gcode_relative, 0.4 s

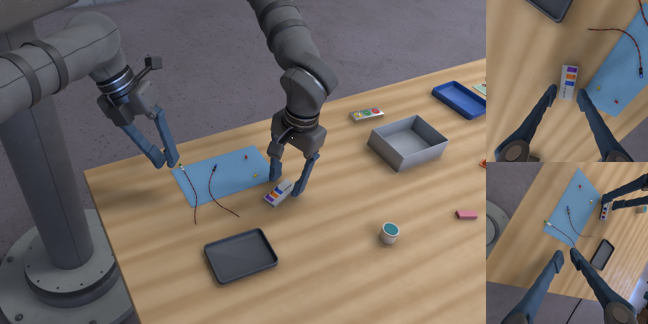R 476 -19 95, 42 15 -89, 87 20 45, 14. L 674 135 27, 0 0 -100, -98 18 0, 44. Camera 877 -471 683, -33 64 -70, 84 53 9

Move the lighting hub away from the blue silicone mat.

T1 G91 G1 X0.0 Y-0.1 Z0.0
T2 G91 G1 X-6.5 Y1.4 Z30.3 A-1.3 B-8.7 C0.1 S43.8
